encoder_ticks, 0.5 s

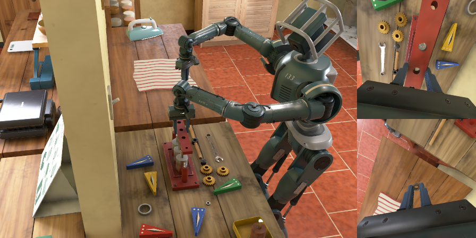R joints 113 54 -113 87 -77 87 -102, 505 -335 219, 0 0 -100, 74 67 0, 16. L joints 91 9 -80 48 84 -99 -52, 605 91 211, -1 0 -100, 100 0 -1, 42. Torso joints 414. Base. Camera 875 1459 1269, -15 -80 -58, -98 18 1
3332,2663,768,3042,1174,3035,890,16,3084,2152,1140,2591,3002,925,1456,42,414,0,0,2048

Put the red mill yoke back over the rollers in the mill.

3333,2666,768,3045,1174,3035,891,0,3072,2137,1136,2566,2989,943,1445,32,414,0,0,2048
